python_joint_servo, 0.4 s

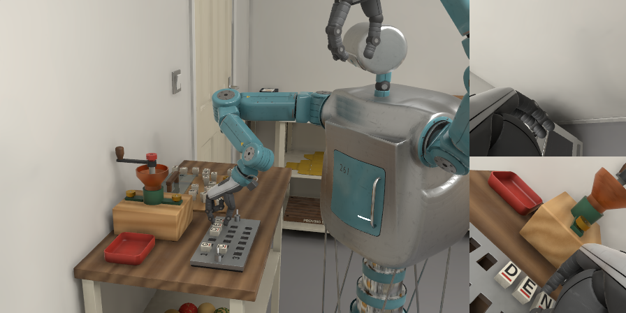R joints 100 43 -113 129 48 -96 130, 442 -218 885, 0 0 -100, 77 -64 0, 9, tips 15 30 124, 15 64 125, 7 45 63. L joints 147 41 -74 69 -90 115 -150, 451 300 1406, 0 0 -100, -100 0 0, 45, tips 15 -17 124, 21 -77 125, 4 -77 125. Torso joints 278. Base. Camera 985 899 1471, -45 -84 -30, -89 47 1
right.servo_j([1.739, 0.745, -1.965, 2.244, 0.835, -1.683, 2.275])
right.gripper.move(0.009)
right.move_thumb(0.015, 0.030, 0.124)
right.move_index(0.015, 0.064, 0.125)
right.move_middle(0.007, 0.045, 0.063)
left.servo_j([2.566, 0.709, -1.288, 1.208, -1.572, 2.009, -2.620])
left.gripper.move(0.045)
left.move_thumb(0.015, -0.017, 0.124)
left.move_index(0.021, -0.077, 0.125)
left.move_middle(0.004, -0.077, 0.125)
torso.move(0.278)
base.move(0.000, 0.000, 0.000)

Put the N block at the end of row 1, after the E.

right.servo_j([1.737, 0.744, -1.966, 2.243, 0.831, -1.681, 2.277])
right.gripper.move(0.014)
right.move_thumb(0.015, 0.027, 0.124)
right.move_index(0.015, 0.068, 0.125)
right.move_middle(0.007, 0.045, 0.062)
left.move_index(0.021, -0.076, 0.125)
